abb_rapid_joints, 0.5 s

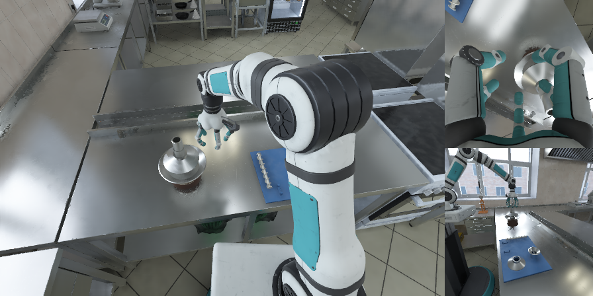R joints -26 25 97 0 57 -65, 555 240 1141, 1 1 -100, -2 100 1, 75, tips 0 -46 146, 44 -14 146, 27 37 147, -27 37 147, -43 -15 147. Torso joints 803. Base. Camera 18 191 1744, 63 2 -78, 3 -100 0
MoveAbsJ [-25.7,24.6,97.5,0.2,57.4,-65.3], vmax, fine, tool0;
g_MoveTo 75.4;
Set_thumb [0.0,-45.9,146.4];
Set_index [43.7,-14.4,146.2];
Set_middle [26.8,37.2,146.6];
Set_ring [-26.6,36.6,146.7];
Set_little [-43.3,-14.5,146.6];
Set_torso [803.3];
Set_base [0.0,0.0,0.0];

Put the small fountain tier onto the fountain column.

MoveAbsJ [-13.5,23.4,107.0,-0.3,49.3,-77.2], vmax, fine, tool0;
g_MoveTo 75.7;
Set_thumb [0.0,-46.8,146.4];
Set_index [43.7,-14.5,146.2];
Set_middle [27.2,37.5,147.0];
Set_ring [-26.8,36.9,146.7];
Set_little [-43.6,-14.7,146.6];
Set_base [-0.2,-0.2,0.0];
